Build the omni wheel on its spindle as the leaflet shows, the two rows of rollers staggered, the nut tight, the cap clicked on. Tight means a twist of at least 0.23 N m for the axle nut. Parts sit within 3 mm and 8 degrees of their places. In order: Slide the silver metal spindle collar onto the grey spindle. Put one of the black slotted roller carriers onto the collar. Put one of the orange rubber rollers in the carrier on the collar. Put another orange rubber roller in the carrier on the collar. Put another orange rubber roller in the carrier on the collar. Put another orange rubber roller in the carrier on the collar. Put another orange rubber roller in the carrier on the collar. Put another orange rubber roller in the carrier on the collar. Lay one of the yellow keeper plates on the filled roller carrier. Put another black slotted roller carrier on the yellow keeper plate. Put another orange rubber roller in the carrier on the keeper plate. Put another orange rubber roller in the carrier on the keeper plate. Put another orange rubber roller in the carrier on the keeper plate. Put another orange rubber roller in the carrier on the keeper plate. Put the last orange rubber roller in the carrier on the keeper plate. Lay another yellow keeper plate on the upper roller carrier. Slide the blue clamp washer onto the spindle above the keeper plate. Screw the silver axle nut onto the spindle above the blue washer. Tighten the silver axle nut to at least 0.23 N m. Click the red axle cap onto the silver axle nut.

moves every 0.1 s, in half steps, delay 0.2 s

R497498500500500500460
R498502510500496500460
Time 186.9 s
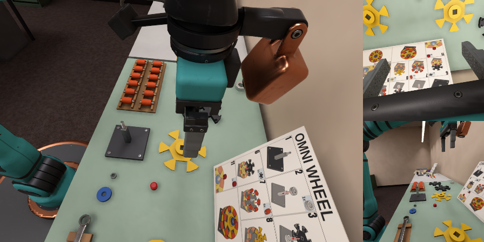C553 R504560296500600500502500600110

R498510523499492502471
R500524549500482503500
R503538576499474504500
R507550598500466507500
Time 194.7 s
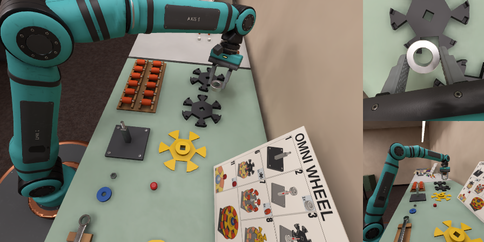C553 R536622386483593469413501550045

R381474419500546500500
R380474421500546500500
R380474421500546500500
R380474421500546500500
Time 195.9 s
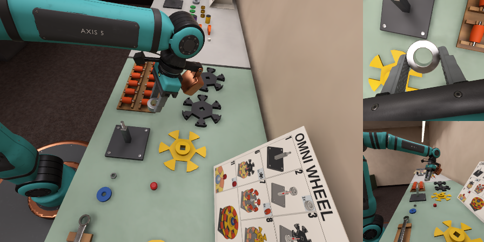C553 R480611349466593490472500596045

R414480445500532500500
R437486458500524500500
R459490471499516502500
hold
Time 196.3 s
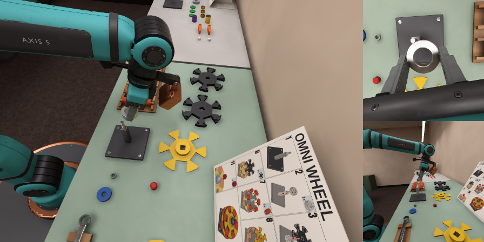C553 R463608338464593498495500600045

hold
hold
hold
R497498500
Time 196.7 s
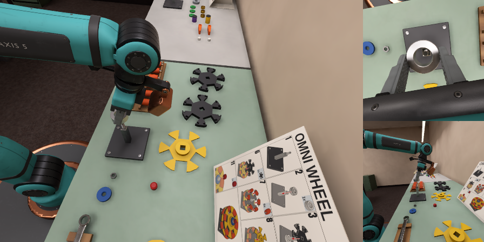C553 R458607334464593501502500600045

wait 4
R497498500
hold
hold
R499514502
R499532502
R500552500
R498562499501500498500
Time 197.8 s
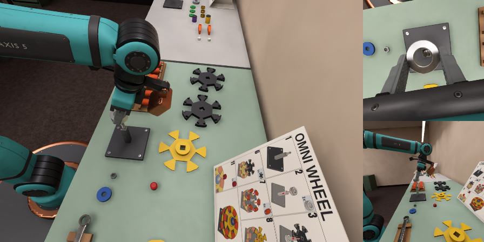C553 R458607334464593500502500600045

R498558499
R498548499
R497542500
R498542499
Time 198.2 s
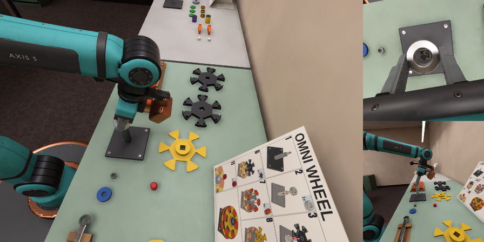C553 R458616334464593501502500600045

R497556500
R498570499
R498578499
R498578499
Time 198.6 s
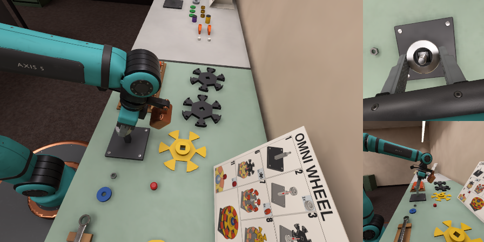C553 R458624334464593501502500600045

R498566499
R497548500
R497526500
hold
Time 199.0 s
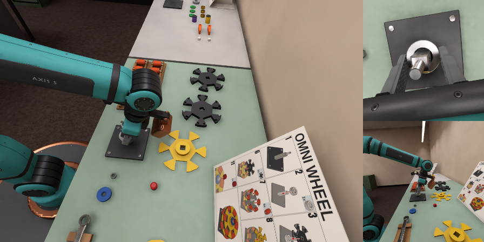C553 R458636334464593501502500600045

hold
R498500499
hold
hold
hold
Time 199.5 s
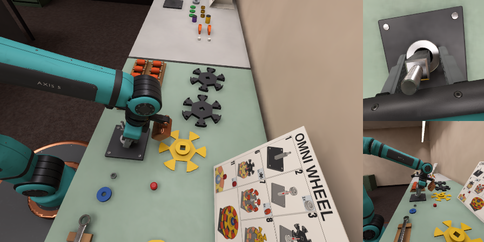C553 R458640334464593501502500600045

R498498499500500500517
hold
hold
hold
R499496502
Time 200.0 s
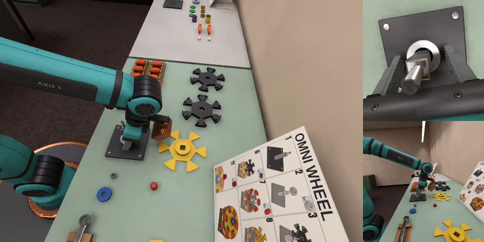C553 R458640334464593501502500600062

R499482502
R503466500
R524450500500496497500
R552446499500492493500
R589460501500488490500
R618478502500484486500
